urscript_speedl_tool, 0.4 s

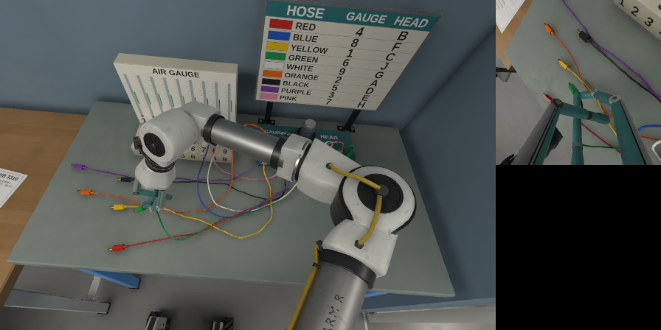R -234 631 269, -38 92 -7, 91 38 18, 30, tips 0 53 154, 0 8 199, 0 -3 196. Base. Camera 692, 5 84 54, 100 -6 0

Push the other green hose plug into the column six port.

speedl(in_tool([-0.052, -0.011, 0.086, 0.21, 0.06, 0.12]), a=5)
rq_move(206)
set_thumb([0.000, 0.000, 0.000])
set_index([0.000, 0.000, 0.000])
set_middle([0.000, 0.000, 0.000])
set_base([0.000, 0.000, 0.000])
